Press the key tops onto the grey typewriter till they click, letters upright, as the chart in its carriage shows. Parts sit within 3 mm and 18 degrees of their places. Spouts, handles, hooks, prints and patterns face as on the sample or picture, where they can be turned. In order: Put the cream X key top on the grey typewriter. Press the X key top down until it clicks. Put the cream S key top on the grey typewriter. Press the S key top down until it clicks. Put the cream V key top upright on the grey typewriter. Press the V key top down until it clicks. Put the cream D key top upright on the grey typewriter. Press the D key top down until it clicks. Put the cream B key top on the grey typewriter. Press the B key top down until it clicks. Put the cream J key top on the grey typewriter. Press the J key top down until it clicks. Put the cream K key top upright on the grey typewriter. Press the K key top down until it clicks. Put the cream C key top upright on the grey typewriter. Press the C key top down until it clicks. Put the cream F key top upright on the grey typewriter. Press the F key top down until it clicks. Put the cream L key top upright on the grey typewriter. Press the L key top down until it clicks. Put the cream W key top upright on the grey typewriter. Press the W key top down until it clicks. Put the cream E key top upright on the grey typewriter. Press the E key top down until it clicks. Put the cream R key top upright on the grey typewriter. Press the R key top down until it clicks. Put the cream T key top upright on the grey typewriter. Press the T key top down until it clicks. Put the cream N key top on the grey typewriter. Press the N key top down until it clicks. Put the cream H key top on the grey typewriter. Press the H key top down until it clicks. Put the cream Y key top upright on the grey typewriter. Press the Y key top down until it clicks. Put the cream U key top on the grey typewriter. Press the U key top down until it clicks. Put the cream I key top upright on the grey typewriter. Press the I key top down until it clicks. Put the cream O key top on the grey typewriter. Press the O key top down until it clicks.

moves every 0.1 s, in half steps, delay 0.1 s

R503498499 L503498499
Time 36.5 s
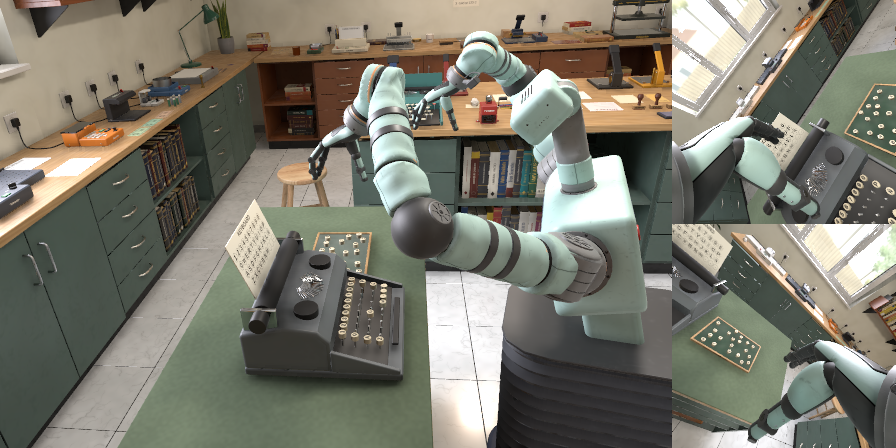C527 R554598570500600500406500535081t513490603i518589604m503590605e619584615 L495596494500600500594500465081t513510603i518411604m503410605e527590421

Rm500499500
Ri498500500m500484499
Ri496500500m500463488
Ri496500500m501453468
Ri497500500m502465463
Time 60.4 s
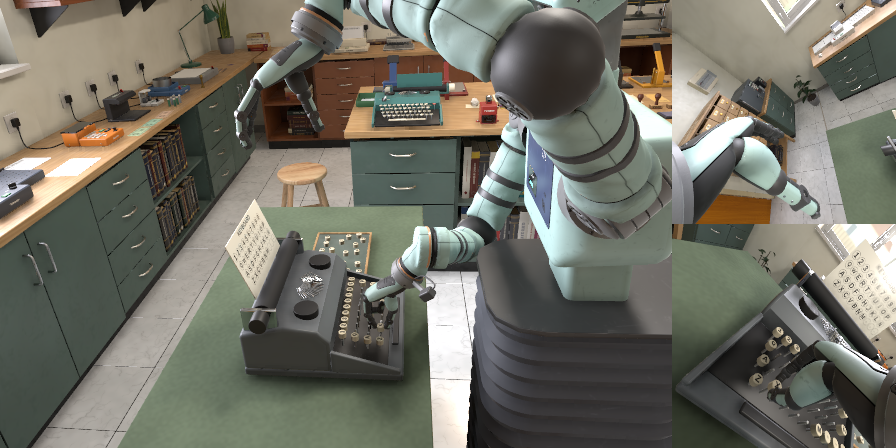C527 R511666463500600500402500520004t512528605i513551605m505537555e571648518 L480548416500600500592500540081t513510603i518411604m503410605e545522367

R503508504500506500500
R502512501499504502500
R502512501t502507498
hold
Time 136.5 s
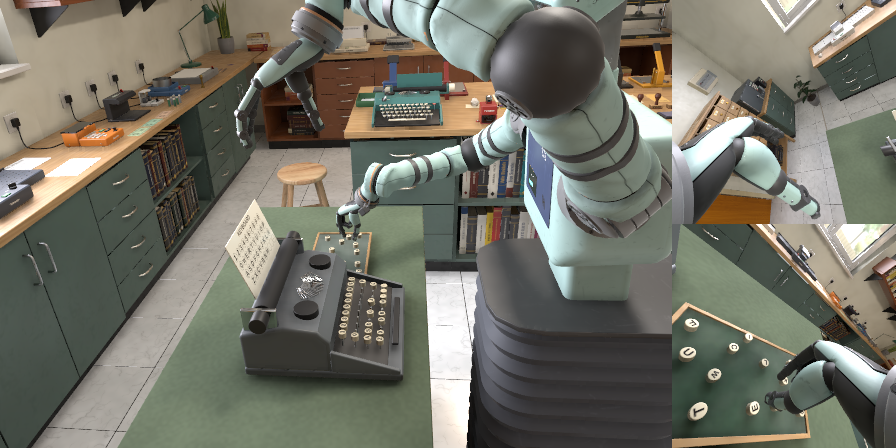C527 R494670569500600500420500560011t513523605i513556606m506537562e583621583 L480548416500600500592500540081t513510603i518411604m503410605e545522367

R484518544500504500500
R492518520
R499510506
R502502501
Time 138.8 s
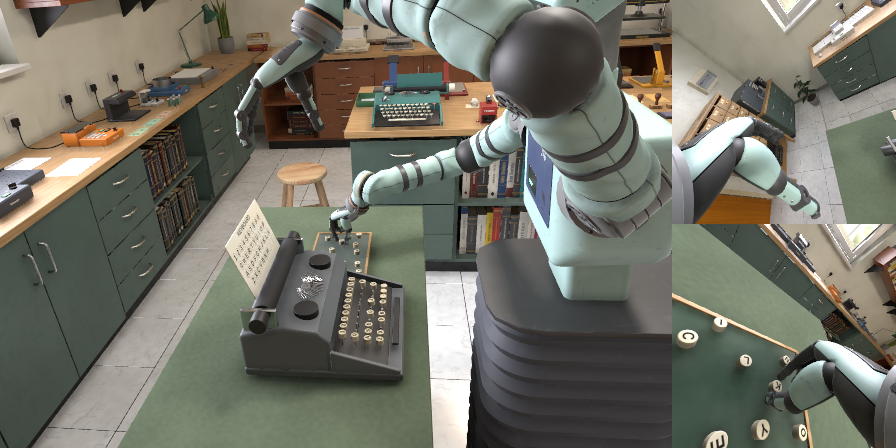C527 R491679577500600500421500561011t513523605i513556606m506537562e581623581 L480548416500600500592500540081t513510603i518411604m503410605e545522367

R501496498
Rt500504500i500497500
Rt500507500i500494500
hold
Rt500506500i501494500
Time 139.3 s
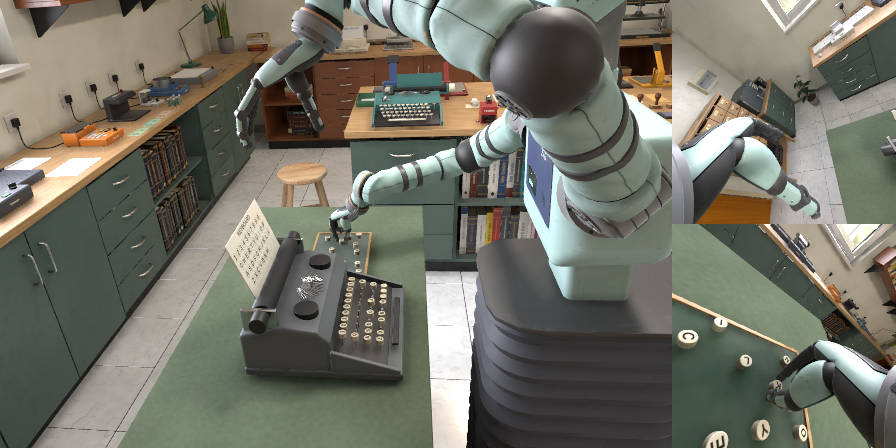C527 R491679577500600500421500561005t513527605i513552606m506537562e581623581 L480548416500600500592500540081t513510603i518411604m503410605e545522367

Rt500504499i501496499
Rt500507498i501493498m500500498
Rm500500497
Rt501509498i501492498
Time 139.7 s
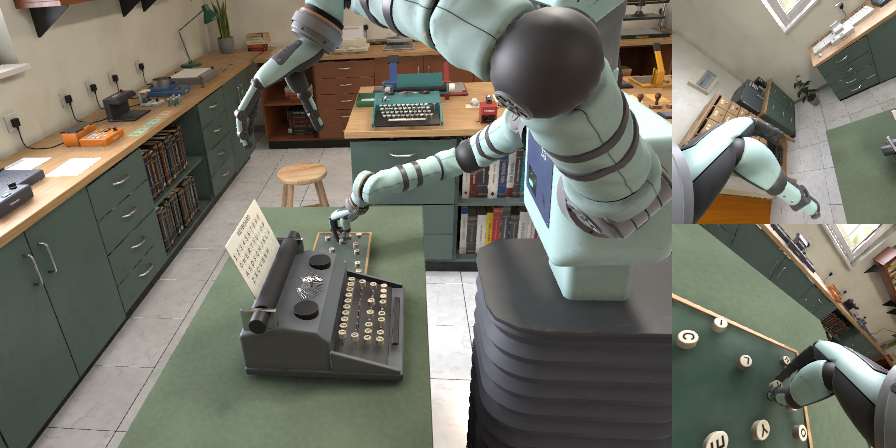C527 R491679577500600500421500561003t513528605i513551606m506537560e581623581 L480548416500600500592500540081t513510603i518411604m503410605e545522367

Rm500500497
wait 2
R503478499m500500498
R504458493499494497500e498476517
R509454473497468496500
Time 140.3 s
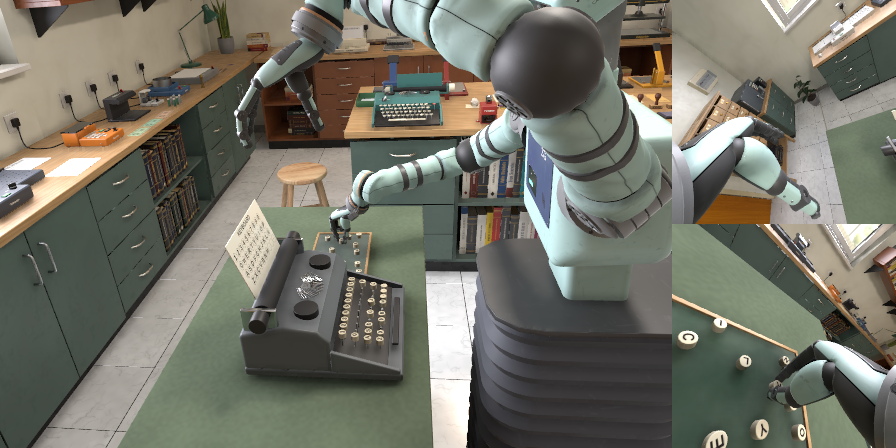C527 R491677577500600500421500561003t513529605i513551606m506537558e581623581 L480548416500600500592500540081t513510603i518411604m503410605e545522367

R518460453497442494500
R524470438497426492500
R525476432497418492500
R526478430497416492500
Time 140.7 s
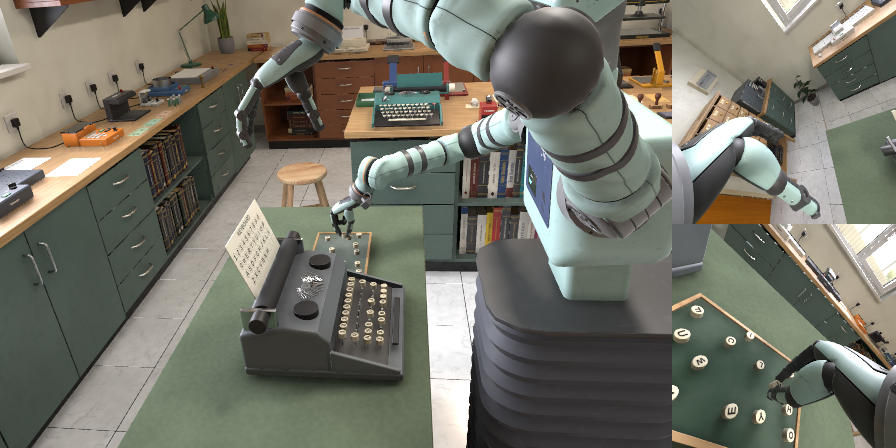C527 R495669566506600500402505520003t513529605i513551606m506537557e584612589 L480548416500600500592500540081t513510603i518411604m503410605e545522367

R526480430499416493500
R525480427499416493500
R527480428500414496500
R527480428499414497500
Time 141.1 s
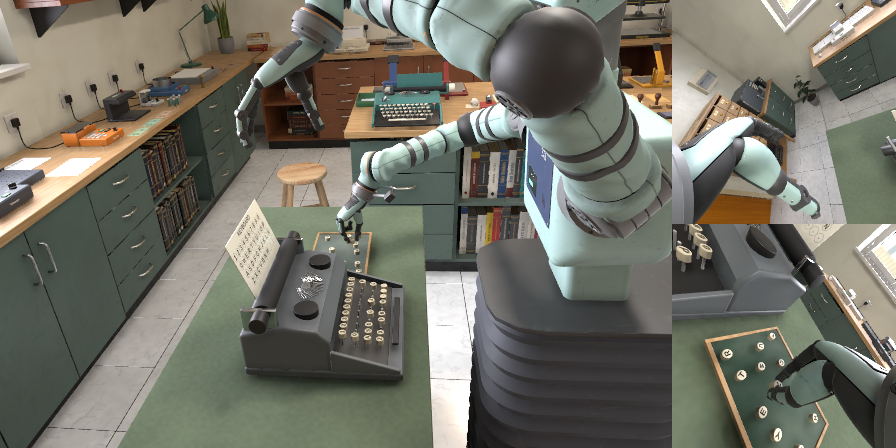C527 R500665551510599505410511458003t513529605i513551606m506537557e581606591 L480548416500600500592500540081t513510603i518411604m503410605e545522367

R527480428499416497500e468504488
R527478426501416498500e462510482
R527478428500414500500
R525482427498414499500
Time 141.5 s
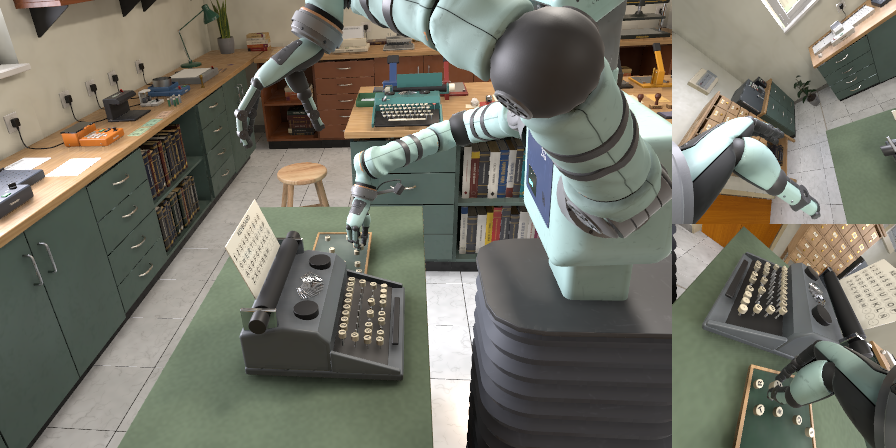C527 R506661535505599511453512413003t513529605i513551606m506537557e573607588 L480548416500600500592500540081t513510603i518411604m503410605e545522367

R523484426496416498500
R514488426496416500500
R508494425494414499500
R503498425495416497500
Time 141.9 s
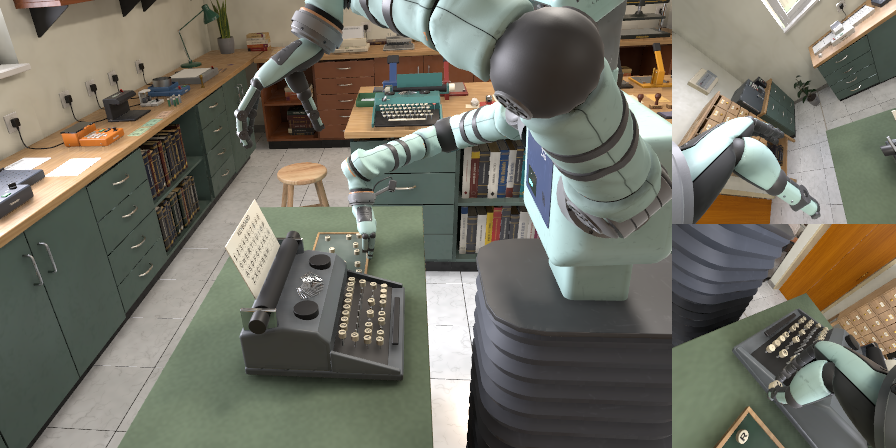C527 R509659520498599510515510402003t513529605i513551606m506537557e560610579 L480548416500600500592500540081t513510603i518411604m503410605e545522367

R501500426495418497500
R501498426493418496500
R500498428494420495500
R500500436496430495500
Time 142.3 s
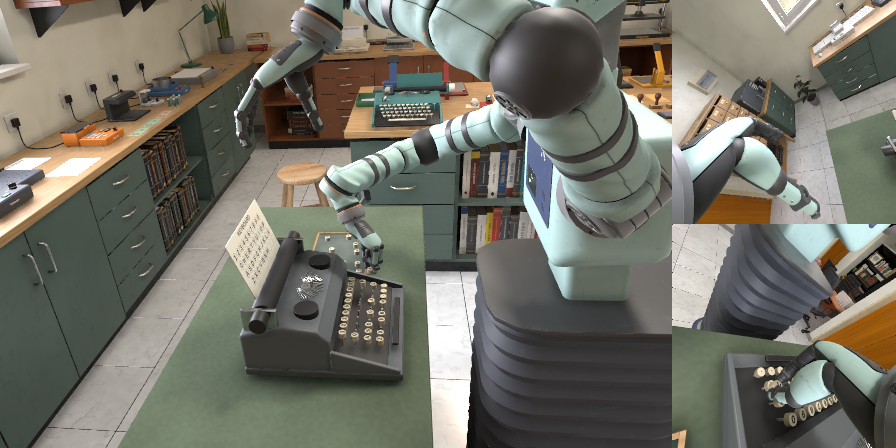C527 R509659503497600503571504430003t513529605i513551606m506537557e543610562 L480548416500600500592500540081t513510603i518411604m503410605e545522367

R500504448497442496500
R502510467499462497500
R502516483499480497500
R503512495
